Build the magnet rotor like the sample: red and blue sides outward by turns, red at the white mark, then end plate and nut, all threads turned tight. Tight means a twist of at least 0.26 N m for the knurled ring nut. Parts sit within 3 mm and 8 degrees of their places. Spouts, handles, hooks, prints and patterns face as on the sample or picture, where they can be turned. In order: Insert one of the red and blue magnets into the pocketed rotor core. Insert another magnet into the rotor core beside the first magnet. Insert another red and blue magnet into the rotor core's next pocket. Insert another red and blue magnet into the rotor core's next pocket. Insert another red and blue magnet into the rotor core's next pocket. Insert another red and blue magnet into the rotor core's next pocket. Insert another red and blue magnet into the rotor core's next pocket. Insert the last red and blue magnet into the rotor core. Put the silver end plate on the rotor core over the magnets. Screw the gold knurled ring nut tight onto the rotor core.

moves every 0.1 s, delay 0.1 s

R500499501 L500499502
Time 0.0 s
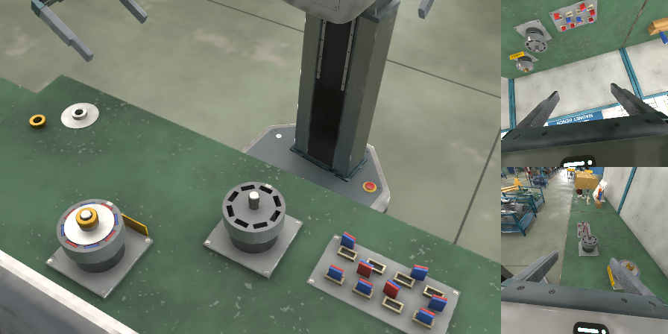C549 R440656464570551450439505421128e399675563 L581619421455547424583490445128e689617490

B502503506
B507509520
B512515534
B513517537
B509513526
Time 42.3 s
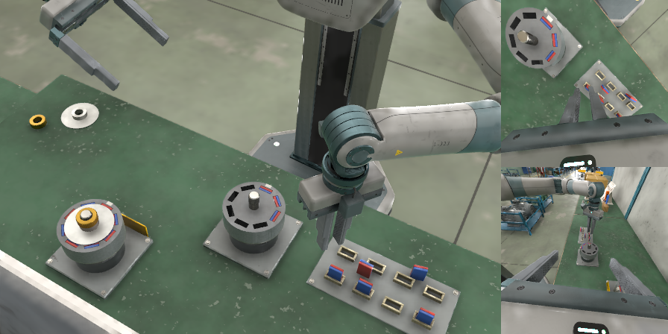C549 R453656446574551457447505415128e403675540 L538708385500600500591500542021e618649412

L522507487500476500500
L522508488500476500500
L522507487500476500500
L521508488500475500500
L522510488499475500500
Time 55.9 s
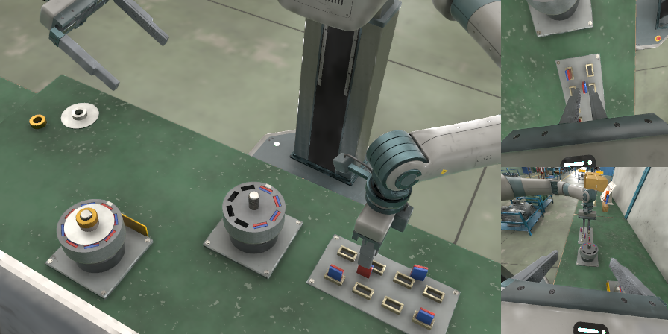C549 R453656445574551457447505415128e403675541 L555719384500600500551500586021e634653417

L501521501
L501521501
L500515501
hold
L500502501
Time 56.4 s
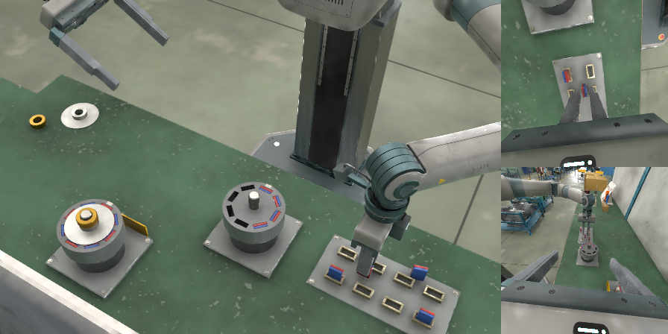C549 R453656445574551457447505415128e403675541 L556726384499600500552501586021e635657417

L500500501500500500479
hold
hold
hold
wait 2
L500488501
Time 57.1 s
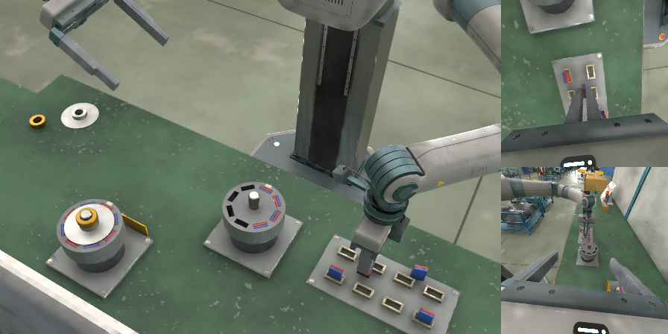C549 R453656446574551457447505415128e403675541 L555727384499600500552501586008e635657417

L498476502
L485464505
L469458508
L454458511e458484486
L445460513e449481485
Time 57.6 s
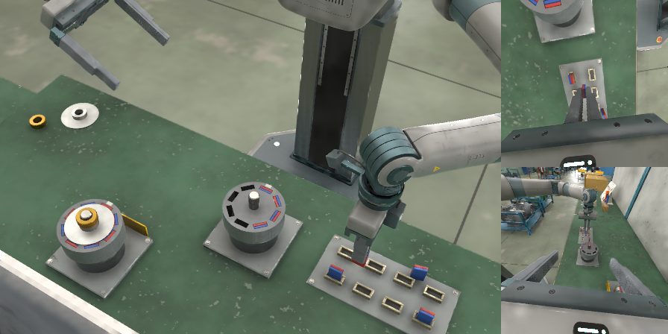C549 R453656446574551457447505415128e403675541 L550716385499600500552501586008e632654416

L441464514500499499500
L440466515
L439467515500499500500
L438468515
L437471515
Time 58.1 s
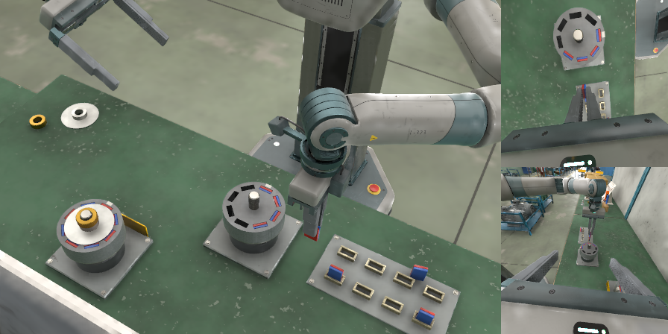C549 R453656445574551457447505415128e403675540 L526703390500600500551500586008e611647411

L437475515
L437486515
L442497514e442494505
L457509511499499501500e457501504
L475515507
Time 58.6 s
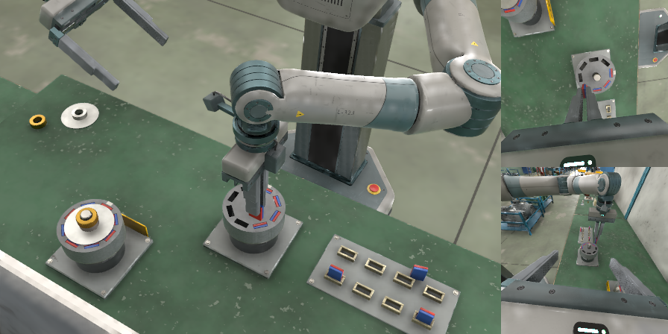C549 R453656446574551457447505415128e403675540 L502696396500600500551500586008e586643411

L491514503
L498510501500500501500
hold
hold
hold
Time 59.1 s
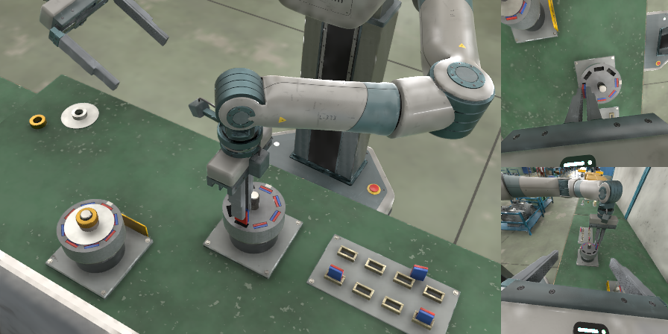C549 R453656446574551457447505415128e403674541 L497701397500600500550500587008e581644411

hold
hold
hold
L501499501
L502499501
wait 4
L501501501
L501503501
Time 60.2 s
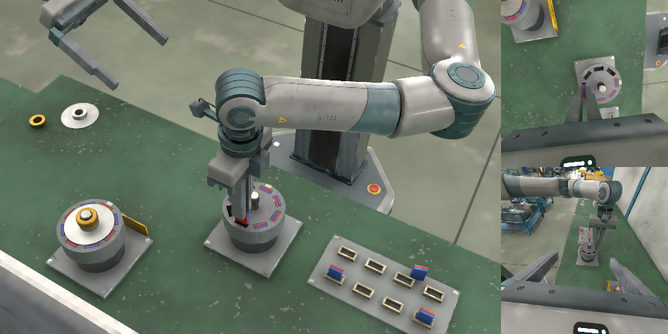C549 R453656446574551457447505415128e403674541 L497701397500600500550500587008e581645411

L501505501
L501506501
L501507501
L501507501
L501507501
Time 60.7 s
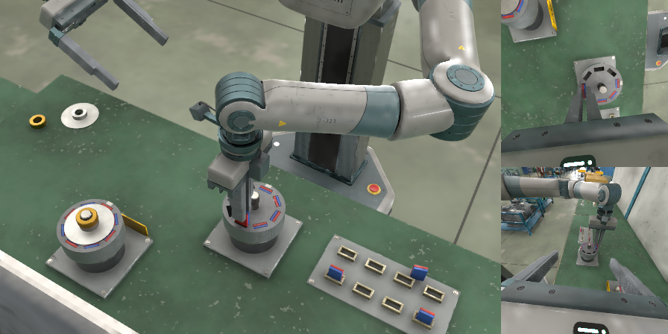C549 R453656446574551457447505415128e403674541 L497703397500600500550500587008e581646411

L501508501
L501508501
L501507501
L501507501
L501508501
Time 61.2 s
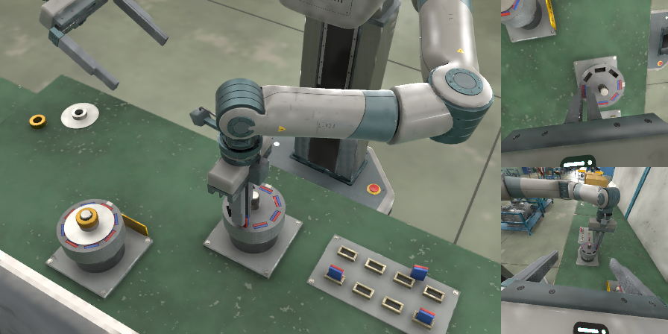C549 R453656446574551457447505415128e403674541 L497706397499600500550501587008e581647411

L501507501
L501506501
hold
hold
hold
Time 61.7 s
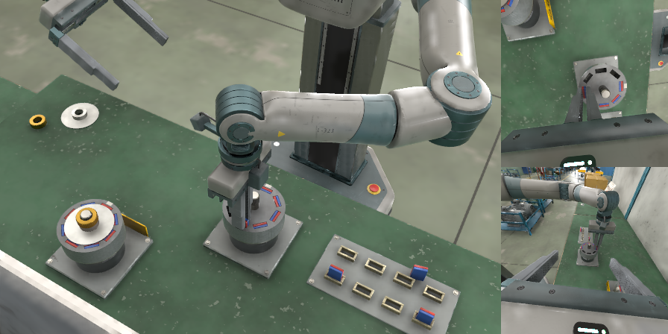C549 R453656446574551457447505415128e403674541 L497709397500600500550501587008e581649411

hold
L502499501500500500510
L502499501500500500506
hold
hold
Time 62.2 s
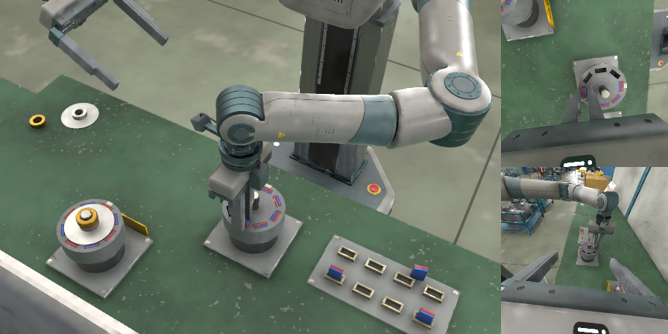C549 R453656446574551457447505415128e403674541 L497709397500600500550500587014e582649411

L500497501
L500493501
L500490501
L501488500
L501490501
hold
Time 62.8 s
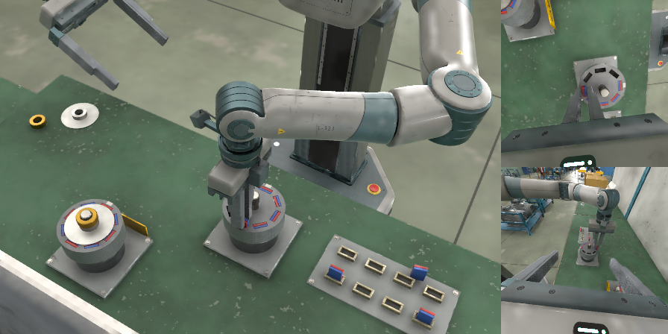C549 R453656446574551457447505415128e403674541 L497707397500600500550501587014e581648411

L501496501
hold
L501499500500500500485
L501499501
hold
